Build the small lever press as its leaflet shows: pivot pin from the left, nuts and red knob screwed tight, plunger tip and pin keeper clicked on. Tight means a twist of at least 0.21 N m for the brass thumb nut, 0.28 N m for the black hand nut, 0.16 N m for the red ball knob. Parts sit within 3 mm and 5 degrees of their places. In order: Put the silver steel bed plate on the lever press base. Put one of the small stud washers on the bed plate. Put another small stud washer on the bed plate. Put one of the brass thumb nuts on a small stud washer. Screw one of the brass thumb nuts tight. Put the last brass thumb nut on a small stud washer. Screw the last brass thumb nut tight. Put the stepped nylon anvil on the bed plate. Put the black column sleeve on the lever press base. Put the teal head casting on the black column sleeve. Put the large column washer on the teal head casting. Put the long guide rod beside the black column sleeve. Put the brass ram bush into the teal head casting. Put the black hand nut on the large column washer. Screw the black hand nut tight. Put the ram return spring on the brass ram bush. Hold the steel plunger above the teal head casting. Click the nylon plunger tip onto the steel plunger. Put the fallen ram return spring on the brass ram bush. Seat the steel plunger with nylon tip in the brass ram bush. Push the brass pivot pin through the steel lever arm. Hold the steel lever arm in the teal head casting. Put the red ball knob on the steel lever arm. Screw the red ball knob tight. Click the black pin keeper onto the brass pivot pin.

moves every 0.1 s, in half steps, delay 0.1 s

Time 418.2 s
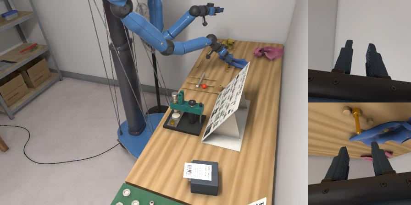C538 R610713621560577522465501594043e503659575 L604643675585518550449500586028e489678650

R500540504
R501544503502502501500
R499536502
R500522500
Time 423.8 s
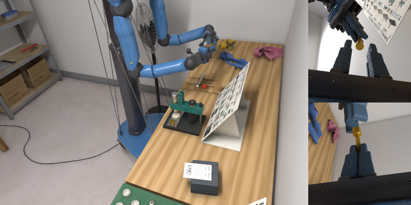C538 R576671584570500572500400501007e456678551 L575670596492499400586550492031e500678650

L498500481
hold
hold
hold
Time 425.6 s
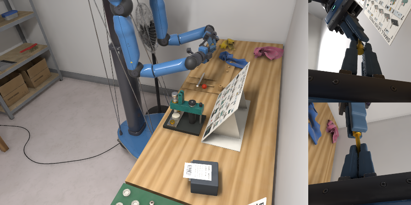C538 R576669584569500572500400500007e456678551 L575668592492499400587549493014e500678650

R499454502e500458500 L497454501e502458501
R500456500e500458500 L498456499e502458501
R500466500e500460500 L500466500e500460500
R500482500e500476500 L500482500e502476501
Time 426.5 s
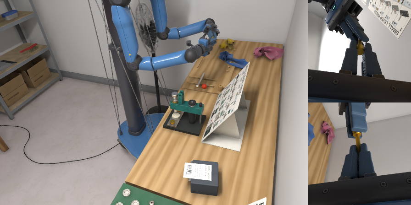C538 R576658584569500572500400500007e456666551 L575658592492499400587550493014e500666650

hold
hold
hold
hold
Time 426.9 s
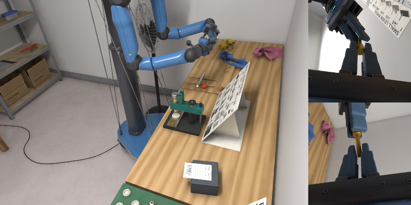C538 R576658584570500572500400500019e456666551 L574658592491499400586550492014e500666650

hold
R496498498
R487498489
R476500477 L497496501501500503500
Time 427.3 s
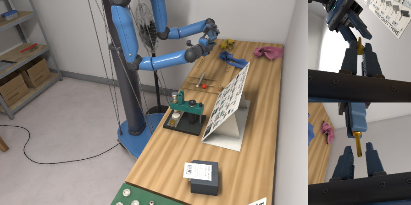C538 R576658584570500572500400500026e456666551 L575658592491499400586550492015e500666650

R464506465498504504500 L493488501504502511500
R459516465497508512500 L486476502506506521500
R467536477492518525500 L478460505509512536500
R480554495487528536500 L471448506511514545500
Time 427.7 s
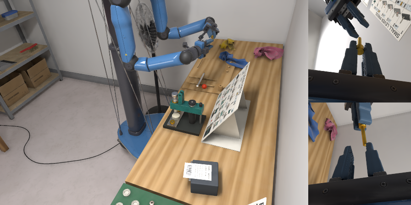C538 R569660577572504570504400501026e449666552 L573655592489500401582557491015e500666650

R492560507484532541500 L470446508513514546500
R496562513484532543500 L471448508513514546500
R497562514483532545500 L472448507511514545500
R496564513484534546500 L472448507510516547500
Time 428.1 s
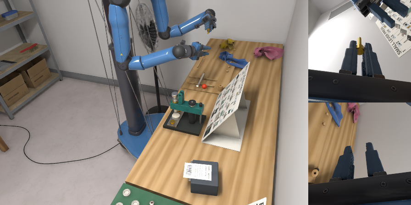C538 R566672578579534550535407508026e440665552 L566643594478504403556582491015e503665650

R496566513484536546500 L471446506512516548500
R493572514480540550500 L470444508514514549500
R490578515479544557500 L470444508512514548500
R487580518477546560500 L477454507509512540500
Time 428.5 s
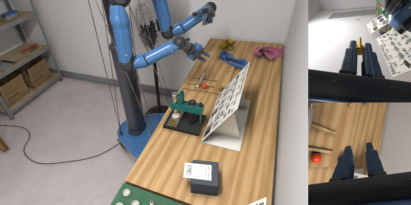C538 R565688582571567522567426506026e447666550 L560632595466503406522597495015e508665650

R484578519477546560500 L487470505507508528500
R483574521478544558500 L494486504502504514500
R481572522480544559500 L497494501
R481564522482540556500
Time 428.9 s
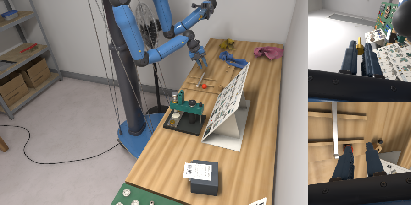C538 R561705586536592489592462487026e468664559 L556625596460500409500600500015e511665650

R481554520483536549500
R483544516485530540500
R488532512491522529500
R492518507496512518500
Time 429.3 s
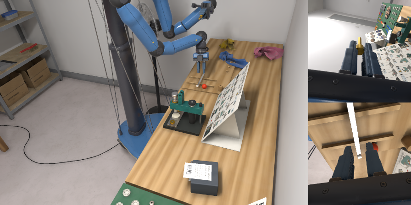C538 R558718590495596471593494463026e490655571 L556624596460499409500600499015e511665650

R496506503498504508500 L498500499
hold
R498500499
hold
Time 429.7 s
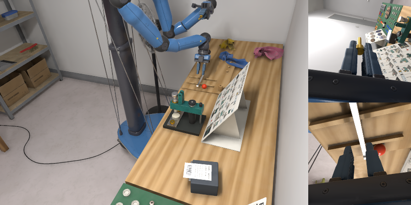C538 R557720591485594469591500458026e495651574 L556624596460499409500600499015e511665650

hold
R504514497
R507528495501498498500
R506540496
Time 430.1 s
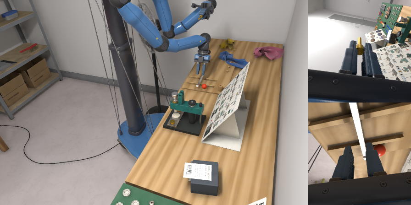C538 R557722591486594469591500458026e495651574 L556624596460499409500600499015e511665650

R503546499500498500500
R500536500
R500522500
R500510500
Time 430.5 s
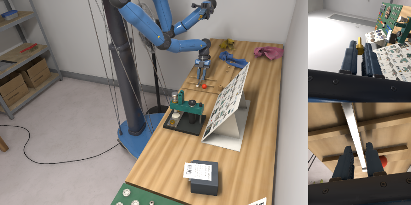C538 R558731590486594469592500460026e498649575 L556624596460499409500600499015e511665650

hold
hold
hold
R499500502500500500474
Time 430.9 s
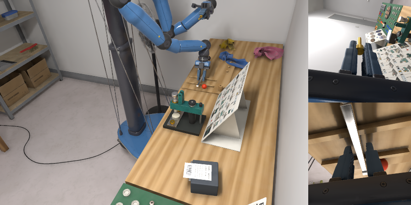C538 R558732590486594469592500460026e499649575 L556624596460499409500600499015e511665650

hold
hold
hold
hold
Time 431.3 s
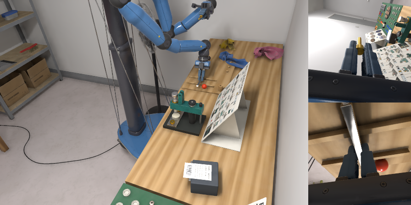C538 R558732591486594469592500460011e499648575 L556624596460499409500600499015e511665650

hold
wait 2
R500486500
R500474500
R500470500
